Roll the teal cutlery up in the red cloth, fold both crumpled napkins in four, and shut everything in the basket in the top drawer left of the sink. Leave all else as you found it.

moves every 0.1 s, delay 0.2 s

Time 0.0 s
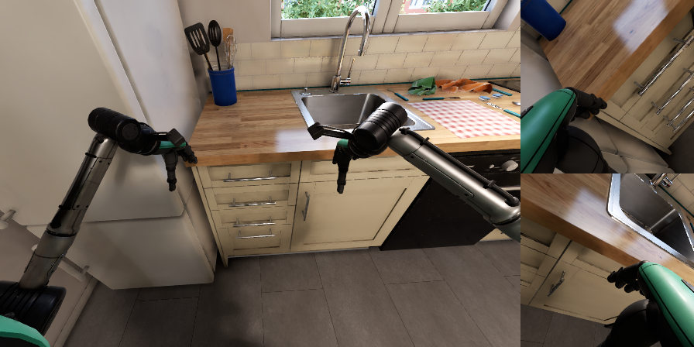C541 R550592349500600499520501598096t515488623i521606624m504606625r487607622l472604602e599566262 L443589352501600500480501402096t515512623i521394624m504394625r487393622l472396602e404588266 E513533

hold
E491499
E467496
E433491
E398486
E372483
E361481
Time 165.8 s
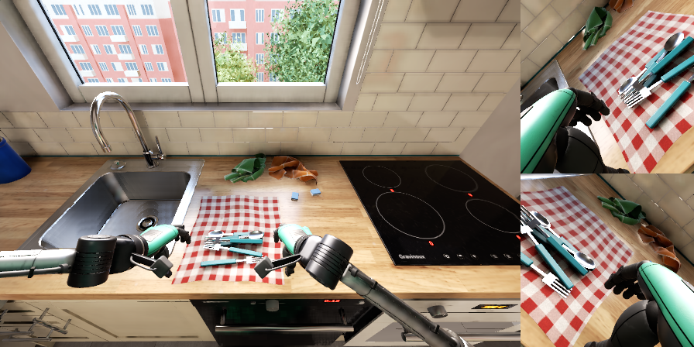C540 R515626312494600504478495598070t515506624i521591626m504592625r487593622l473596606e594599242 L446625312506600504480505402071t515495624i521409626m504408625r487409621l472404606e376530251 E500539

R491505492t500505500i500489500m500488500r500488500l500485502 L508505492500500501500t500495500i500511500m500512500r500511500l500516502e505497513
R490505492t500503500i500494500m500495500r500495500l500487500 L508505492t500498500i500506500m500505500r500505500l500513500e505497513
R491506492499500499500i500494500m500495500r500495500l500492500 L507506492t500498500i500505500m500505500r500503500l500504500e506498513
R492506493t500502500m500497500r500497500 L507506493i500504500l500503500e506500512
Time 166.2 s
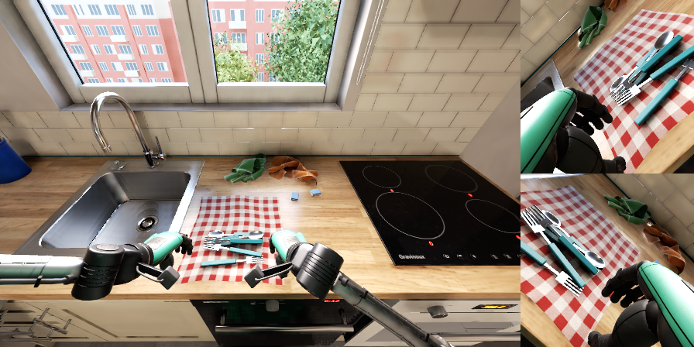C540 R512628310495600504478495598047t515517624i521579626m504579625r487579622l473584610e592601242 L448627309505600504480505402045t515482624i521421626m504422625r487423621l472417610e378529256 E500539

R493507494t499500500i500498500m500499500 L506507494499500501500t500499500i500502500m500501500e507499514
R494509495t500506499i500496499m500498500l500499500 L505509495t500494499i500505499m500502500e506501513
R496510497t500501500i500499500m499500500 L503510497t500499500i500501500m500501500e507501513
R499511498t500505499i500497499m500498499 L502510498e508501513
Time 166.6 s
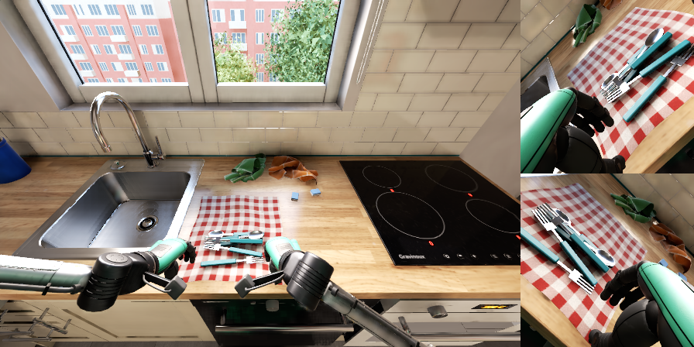C540 R508631306496600503478496598040t515519624i521573626m504574625r487574622l473576610e589602241 L451630306504600503480504402039t515480624i521427626m504426625r487426621l472424609e381529261 E500539

R500510499t500499500i500502500m500499500 L501509499i500498500e508498513
R500507499m500500501 L500507499e510497513
R500505499m500501501 L500505499e507498509
R500502500 L500502500e504498505
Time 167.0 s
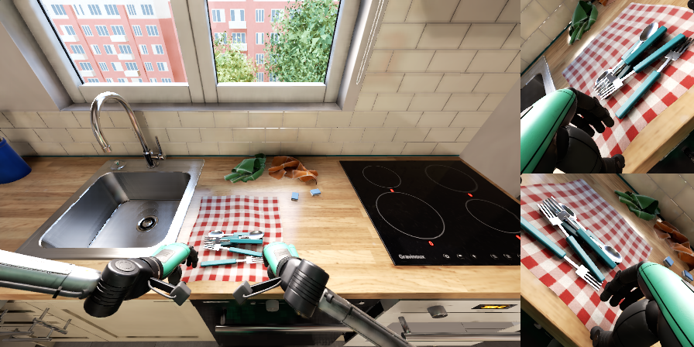C540 R507635305496600503478496598035t515522624i521572625m504573625r487574622l473575609e589603239 L452634305504600503480504402037t515479624i521427625m504427625r487426621l472425609e384529267 E500539

R500501500 Le503499503
hold
hold
hold
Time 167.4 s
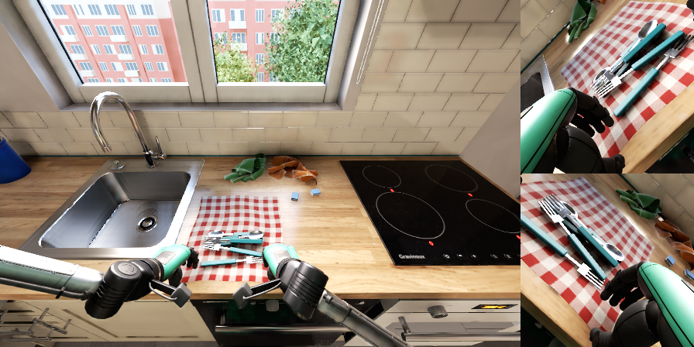C540 R507637305496600503478496598037t515521624i521573625m504573626r487574622l473575609e589603239 L452635305504600503480504402037t515479624i521427625m504427625r487426621l472425609e386528269 E500539

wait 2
L500500500
R500501500 L500501500
R500502500 L500502500e504498505
R500504500 L500503500e508496509
R500505500 L500504500e510495511
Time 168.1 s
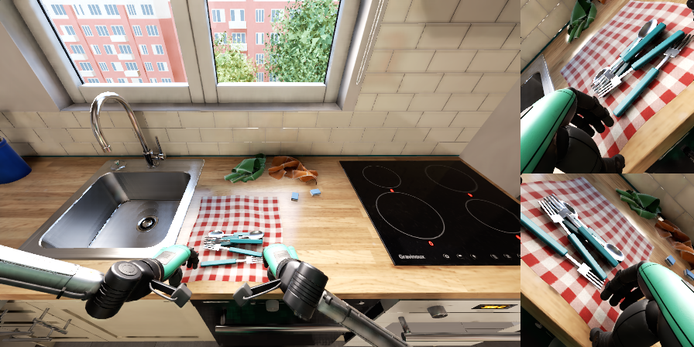C540 R507637305496600503478496598037t515521624i521573625m504573626r487574622l473575609e589603239 L452636305504600503480503402037t515479624i521427625m504427625r487426621l472425609e386528270 E500539

R500506500 L501505500e511497512
R500505500 L500505500e512494513
R500504500 L500505500e514494514
R500505500 L500505500e512495512
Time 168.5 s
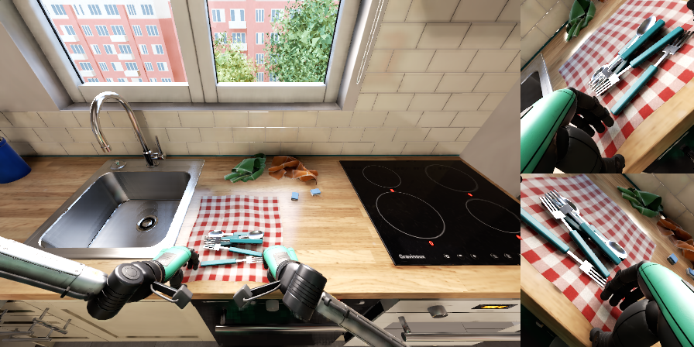C540 R507639305496600503478496598037t515521624i521573625m504573626r487574622l473575609e589603239 L452637305504600503480503402037t515479624i521427625m504427625r487426621l472425609e389526274 E500539

R500503500 Le509497508
R500500500 L500500500e497501498
Rt500500501
Rt500499501
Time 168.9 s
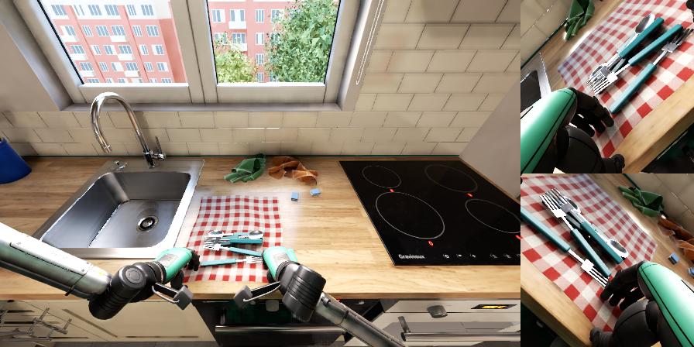C540 R507640306496600503478496598037t515521624i521573625m504573626r487574622l473575609e589603239 L452639305504600503480503402037t515479624i521427625m504427625r487426621l472425609e394524278 E500539

hold
hold
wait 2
R500501500
R500502500t500499500 L500501500
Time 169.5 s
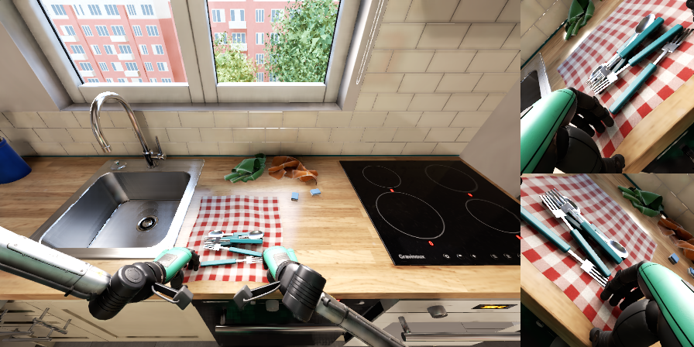C540 R507640306496600503478496598037t515521625i521573625m504573626r487574622l473575609e589603238 L452639305504600503480503402037t515479624i521427625m504427625r487426621l472425609e393525277 E500539

L500502500
hold
Lt501501500
hold
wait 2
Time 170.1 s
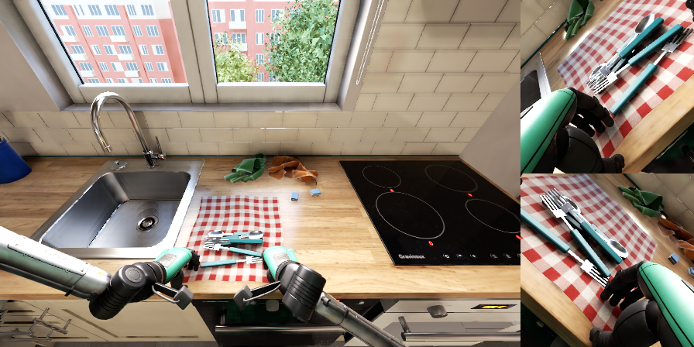C540 R507640306496600503478496598037t515521624i521573625m504573626r487574622l473575609e589603239 L452639305504600503480503402037t515479624i521427625m504427625r487426621l472425609e393525277 E500539

hold
Rt500498500 Le506496506
hold
hold
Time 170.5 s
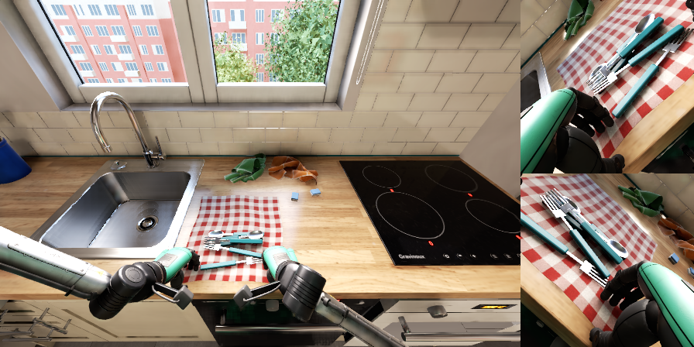C540 R507640306496600503478497598037t515521624i521573625m504573626r487574622l473575609e589603239 L452639305504600502480503402037t515479624i521427625m504427625r487426621l472425609e393525277 E500539

hold
Lt501501501
hold
hold
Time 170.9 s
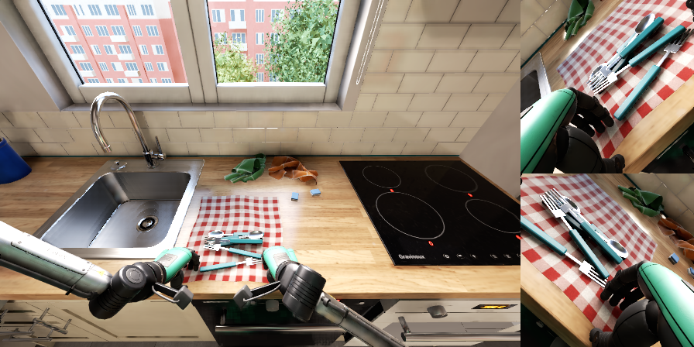C540 R507640306496600503478496598037t515520624i521573625m504573626r487574622l473575609e589603239 L452639305504600502480503402037t515479624i521427625m504427625r487426621l472425609e394524279 E500539

hold
L500502500
R500502500
R500503500499500500500
L500502500499500500500
R501502500498500499500t501499501 L500503500498500500500
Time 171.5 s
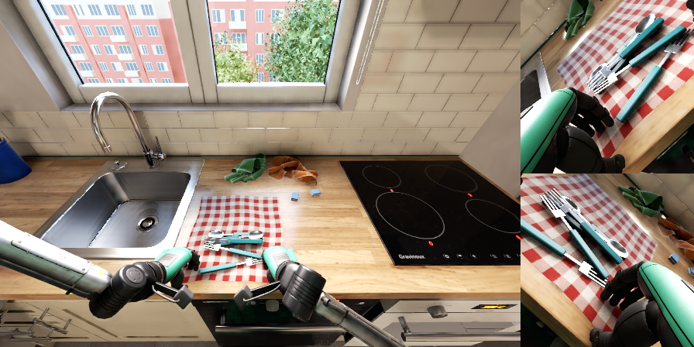C540 R507640306496600503478496598037t515520624i521573625m504573626r487574622l473575609e589603239 L452639305504600502480503402037t515479625i521427625m504427625r487426621l472425609e394524279 E500539

R501502500497501499500 L500502501498500500500t501502500
R500503501497501499500 L500502500498500500500
R500503500497500499500 L500502500498500500500
Rt500498500 L500502500498500501500
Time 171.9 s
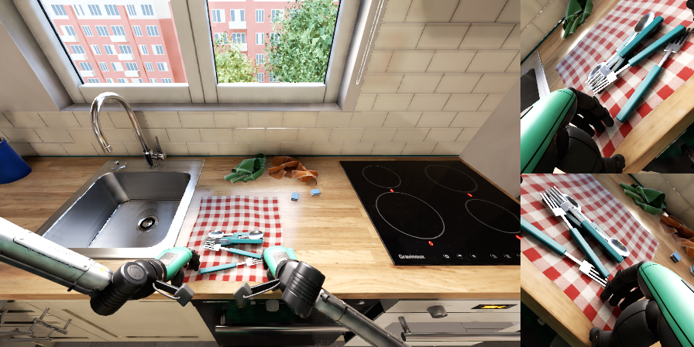C540 R507640306496600500479499598037t515521625i521573625m504573625r487574622l473575609e588603239 L452639305504600500480501402037t515479625i521427625m504427625r487426621l472425609e395523279 E500539

R500502500498500499500
Rt500500499 Lt499499500m500499501
R500503500t500501499m500499500 L500503499499499500500
Li500500501
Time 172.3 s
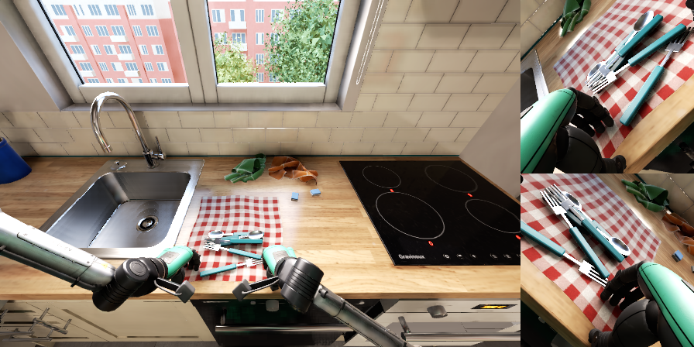C540 R507640306497600497479502598039t515519625i521573625m504573625r487574622l473575609e587603240 L452639306503600498480499402038t516481625i521427625m504428625r487426621l472425609e396522280 E500539

hold
Rm499500501 L500502499
Lm501498501
hold
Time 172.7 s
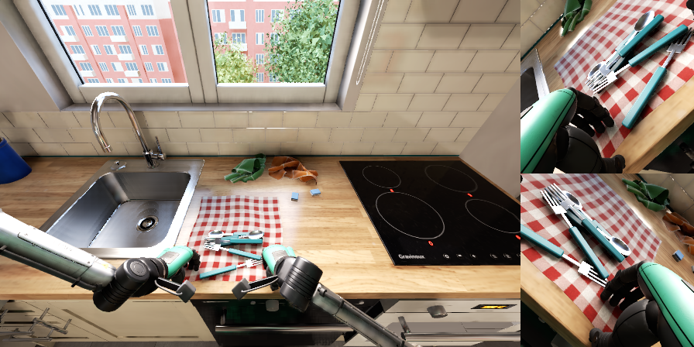C540 R507640306498600497479502598037t515520624i521573625m504573625r487574622l473575609e587603241 L452639306503600499481499402037t515480625i521427626m504428625r487426621l472425609e396522280 E500539

Li500499500
Rm500501501 Lm500498501
hold
Ri500500501
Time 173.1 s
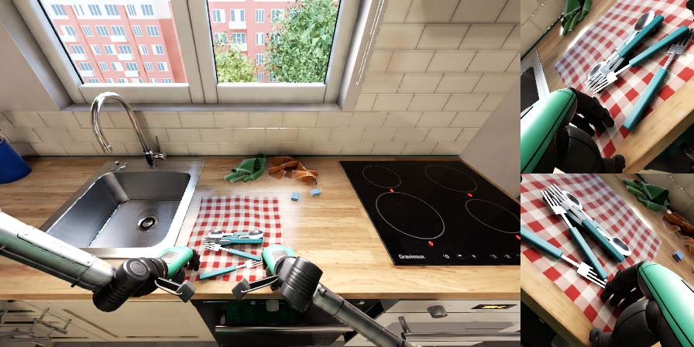C540 R507640306498600497479502598037t515520624i521573625m504573625r487574622l473575609e587603241 L452639306503600498481499402038t515480625i521427626m505427625r487426621l472425609e396522280 E500539

Rm500501502
Lm499498501
hold
Ri500501500
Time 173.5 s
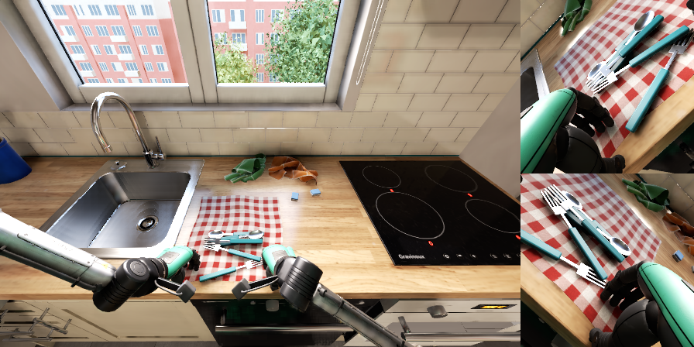C540 R507640306498600497479502598037t515520624i521573626m504573625r487574622l473575609e587603241 L452639306503600498481499402038t515480625i521427626m504427625r487426621l472425609e396522280 E500539

hold
L499503500
Ri500500499
hold
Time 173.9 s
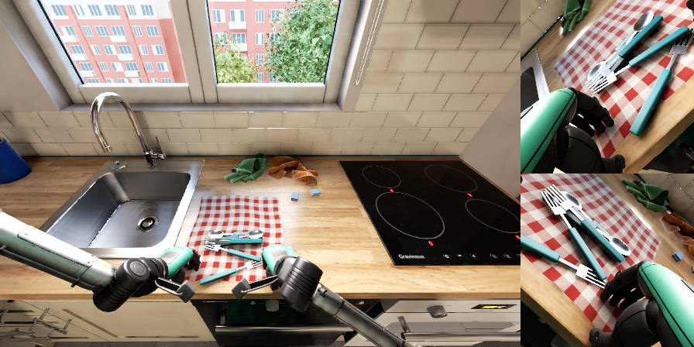C540 R507640306498600497479502598037t515520624i521573626m504573626r487574622l473575609e587603241 L452639305503600498481499402038t515480625i521427626m504427625r487426621l472425609e396522280 E500539

Rm500502501 Li501500500
Rm500499500r500499500 Lt500498500i500501500m500500501
Rt500504500i500496500m500495500r500495500l500496500 Lt500494500i500505500m500504501r500504500l500505500
Rr500495500 Li500505500m500505500
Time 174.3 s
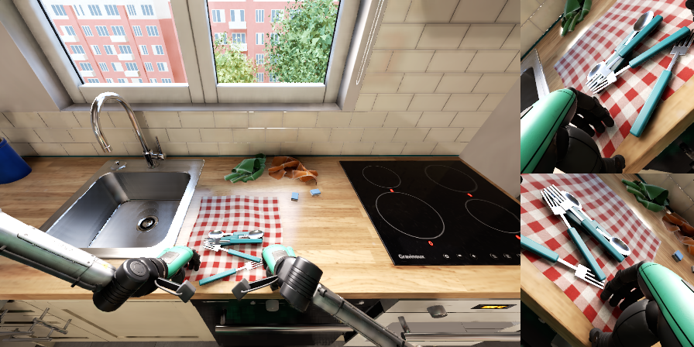C540 R507640306498600497479502598037t515520624i521573625m504573625r487574622l473575609e587603241 L452639306503600498480499402038t515480625i521427626m504427625r487426621l472425609e396522280 E500539

Ri500496500m500495500r500495500l500496500 Lt500494500i500506500m500505500r500504500l500505500
Rt499503500i500496500m500496500r500495500l500495500 Lt500495500i500506500m500505500r500504500l500505500
Rt499503500i500496500m500496500r500495500l500495500 L499502498t500495500i500506500m500505500r500504500l500505500
Rt500503500m500496500r500495500l500495500 Lt500495500i500506500m500505500r500504500l500505500
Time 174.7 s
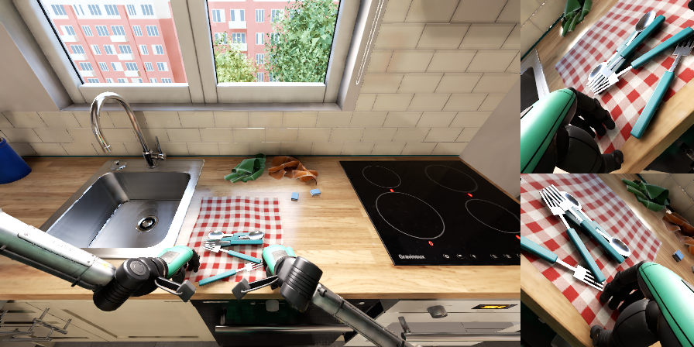C540 R507640306498600497479502598029t516524624i521569625m504567625r487568622l472571610e587603241 L452639306503600498480499402026t515473625i521432626m504432625r487430621l472430609e396522280 E500539

Rt500503500i500496500m500496500r500495500l500494500 Lt500495500i500506500m500505500r500504500l500506500
Rt500504501m500496501r500495500l500494500 L499502499499500500500t500495499i500507499m500505500r500504500l500506500
Ri500496501m500496501r500494500l500494500 Lt500495499i499507499m500505500r500504500l500506500
Rt500505500i500496500m500496500r500494500l500494500 Lt500495500i499507500m500505500r500504500l500506500
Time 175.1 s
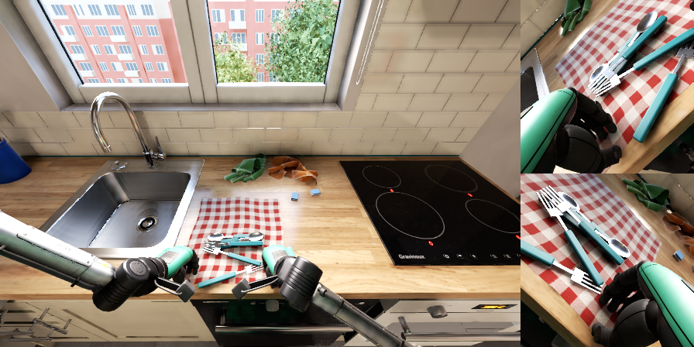C540 R507640306497600497479502598021t515527624i521564625m504562625r487562622l472564610e587603241 L452639305503600498480499402013t515467625i522438626m504439625r487436621l472437609e396522280 E500539

Rt500507499i500495500m500496500r500494500l500494500 L500502499t500497500m500504500r500504500l500506500
Rt500507500i500494500m500495500r500494500l501494500 L500503499t500497500i500506500m500504500r500504500l501506500
R501503499t500505500r500494500l501494500 Lt500496500i500507499m500505500r500504500l501506500
Rt500505500i500495500m500496500r500494500l500494500 L499503499i500507498m500505500r500504500l501505500
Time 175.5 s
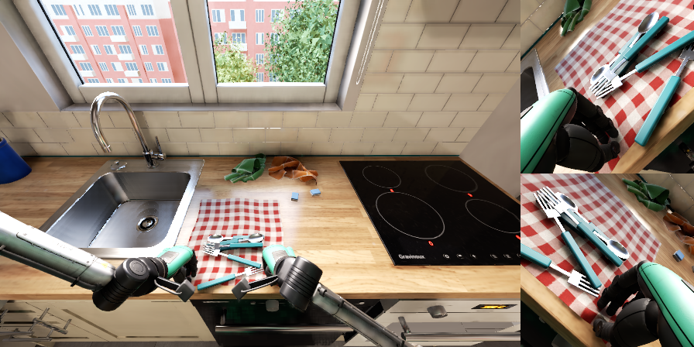C540 R507640306497600497479502598010t515533624i521559625m504557625r487554622l472556610e587603241 L452639306504600498480499402002t515462624i521445626m504445625r487441621l472445610e396522280 E500539

R501504499t500506500i500494500m500495500 Lt500496500i500506498m500505500r500504500
Ri500494500 Lt500495500m500504501r500505500
Rt500506500i500494499m500495500 Lt500494500m500504500r500505500
R501503499m500499499 Lm500501500r500505500
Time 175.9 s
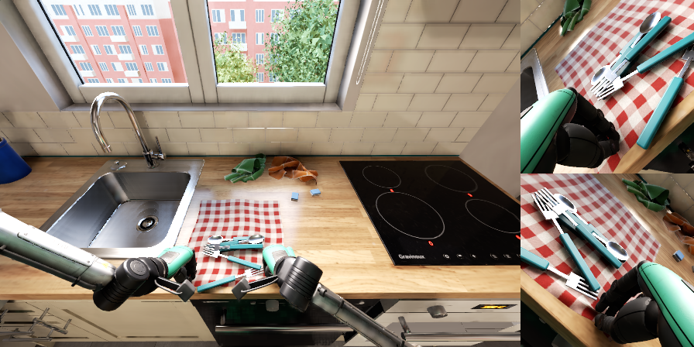C540 R507640306497600497479502598000t515538625i522553626m504553625r487548622l472550610e587603241 L452639306504600498480499402000t515459625i521450625m504450625r487446621l473450610e396522280 E500539

Rt500509497i499494498m500498499 Lt500494498i499503499m500501499r500505500
Rt500514495i498491497m500496498 Lt501488496i499507498m500504499
R501503500t501516494i498490496m500495498 L499502499t501485495i499509497m500505498
L499502500
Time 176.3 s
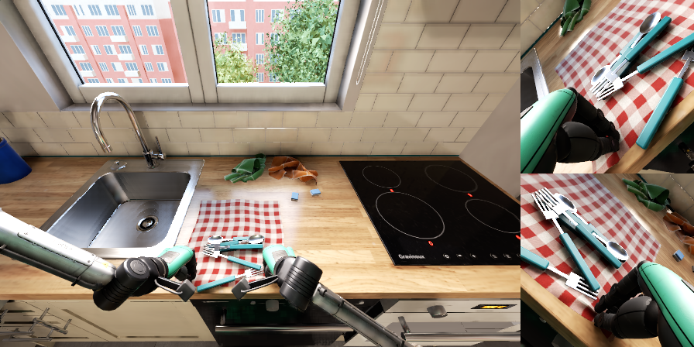C540 R507640306497600497479503598000t515539626i522553626m504553626r487547622l472549610e587603241 L452639305503600498480498402000t515458626i522449626m504452625r487452622l473451610e396522280 E500539

hold
L499502500
Rt501515495 L499503500
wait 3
L499502500
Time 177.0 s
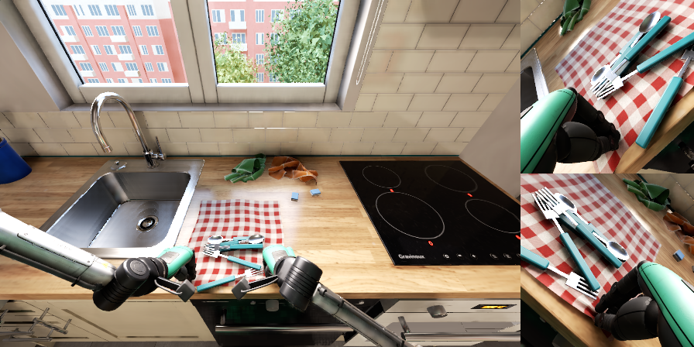C540 R507640306497600497479503598000t515539625i521553626m504552626r487547622l472549610e587603241 L452639305503600498480498402000t515457625i522449626m503453625r487453621l473451610e396522280 E500539

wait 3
L499503500
hold
hold
R501504500
L499502500
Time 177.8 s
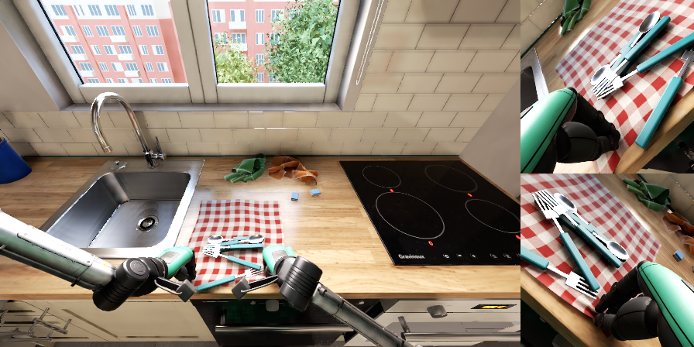C540 R507640306497600497479503598000t515539625i521553626m504552626r487547622l472549610e587603241 L452639305503600498480498402000t515457625i522449626m503453625r487453621l473451610e396522280 E500539

R501503500
hold
L499503500
hold
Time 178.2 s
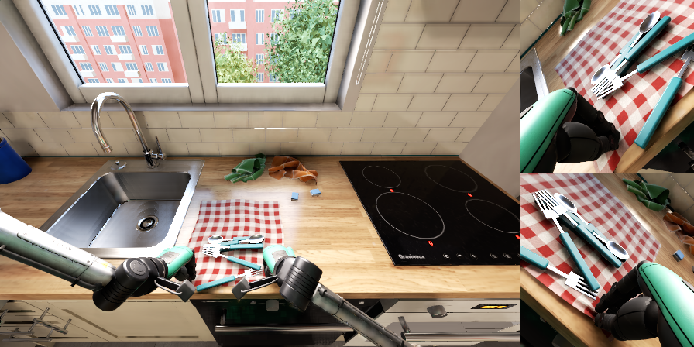C540 R507640306498600497479503598000t515539625i521553626m504552626r487547622l472549610e587603241 L452639305503600498480498402000t515456625i522449626m503453625r487453621l473451610e396522280 E500539

hold
hold
R501501501t501518494i499488496m500494498 L499501501t501484494i498511496m501504498
R502499501t502527489i498484494m501492497 L499499501t503475490i497515494m501506497
R502495501t503532485i498481492m501491496 L499495501t503470486i497518492m501508496
